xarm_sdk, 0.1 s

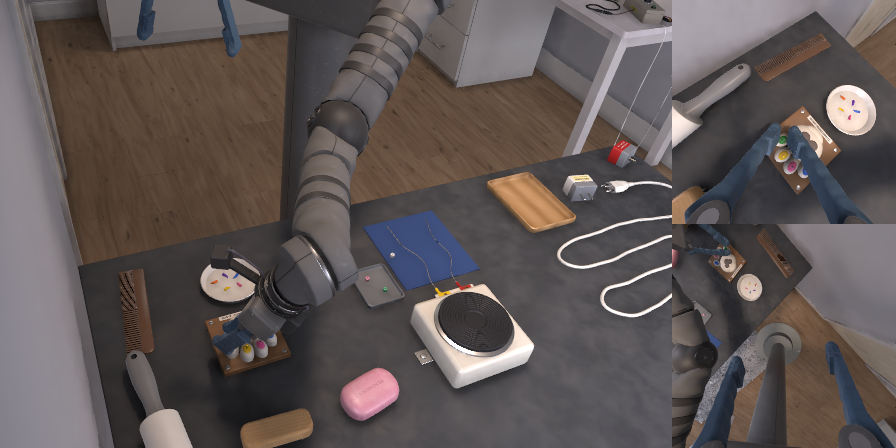R 416 0 348, 0 0 -100, 31 -95 0, 124. L 641 238 41, 6 -50 -86, -99 -11 0, 11. Camera 1079 591 773, -68 -32 -67, -50 86 9
right.set_servo_cartesian([416.1, 0.4, 348.1, 179.9, 0.0, 18.3])
right.set_gripper_position(850)
left.set_servo_cartesian([640.7, 238.3, 41.0, -179.9, -30.3, -83.5])
left.set_gripper_position(77)

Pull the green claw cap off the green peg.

left.set_servo_cartesian([640.7, 238.1, 40.7, -179.9, -30.3, -83.5])
left.set_gripper_position(43)
